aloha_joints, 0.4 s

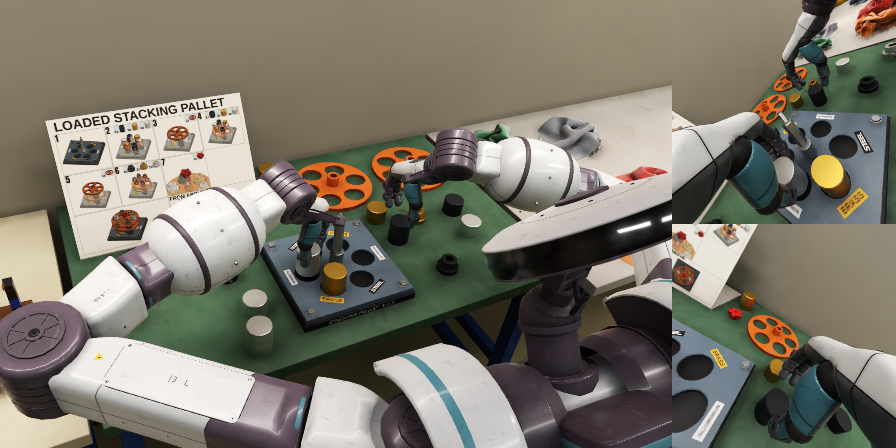R joints 112 47 -69 119 -129 89 -114, 745 -126 90, 1 0 -100, 100 0 1, 62, tips 21 17 153, 34 99 155, 9 100 154. L joints 125 58 -84 124 72 -63 35, 674 129 95, 0 0 -100, -81 58 0, 40, tips 22 -28 153, 34 -88 154, 9 -90 155. Torso joints 279. Base. Camera -185 485 921, 70 -34 -63, -37 -92 8
[2.180, 1.019, -1.468, 2.170, 1.258, -1.097, 0.604, 0.34, 0.022, -0.028, 0.153, 0.034, -0.088, 0.154, 0.009, -0.090, 0.155, 1.950, 0.817, -1.208, 2.068, -2.247, 1.549, -1.997, 0.52, 0.021, 0.017, 0.153, 0.034, 0.099, 0.155, 0.009, 0.100, 0.154, 0.279, 0.000, 0.000, 0.000]

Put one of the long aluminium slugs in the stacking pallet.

[2.174, 1.024, -1.469, 2.177, 1.250, -1.094, 0.608, 0.21, 0.023, -0.060, 0.143, 0.032, -0.071, 0.150, 0.008, -0.072, 0.149, 1.937, 0.819, -1.215, 2.070, -2.261, 1.539, -1.993, 0.52, 0.022, 0.017, 0.153, 0.034, 0.100, 0.154, 0.009, 0.100, 0.155, 0.279, 0.000, 0.000, 0.000]
